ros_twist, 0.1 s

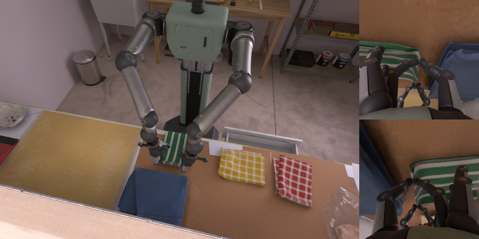R 643 -62 901, -3 19 -98, -100 0 3, 1, tips 0 -23 144, 23 84 143, 0 -4 144, -23 77 145. L 658 64 902, -3 -19 -98, 100 0 -3, 0, tips 0 9 143, 23 -78 145, 0 -9 143, -23 -78 145. Base. Camera 1174 148 1979, -59 -13 -79, -21 98 1

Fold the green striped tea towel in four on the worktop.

right_twist: {linear: {x: 0.028, y: 0.000, z: -0.036}, angular: {x: 0.00, y: 0.00, z: 0.00}}
right_gripper: {position: 0.000}
right_thumb: {thumb_x: 0.000, thumb_y: 0.000, thumb_z: 0.000}
right_index: {index_x: 0.000, index_y: 0.000, index_z: 0.000}
right_middle: {middle_x: 0.000, middle_y: 0.000, middle_z: 0.000}
right_ring: {ring_x: 0.000, ring_y: 0.000, ring_z: 0.000}
left_twist: {linear: {x: 0.030, y: -0.007, z: -0.030}, angular: {x: 0.00, y: 0.00, z: 0.00}}
left_gripper: {position: 0.000}
left_thumb: {thumb_x: 0.000, thumb_y: 0.000, thumb_z: 0.000}
left_index: {index_x: 0.000, index_y: 0.000, index_z: 0.000}
left_middle: {middle_x: 0.000, middle_y: 0.000, middle_z: 0.000}
left_ring: {ring_x: 0.000, ring_y: 0.000, ring_z: 0.000}
cmd_vel: {linear: {x: 0.000, y: 0.000}, angular: {z: 0.00}}
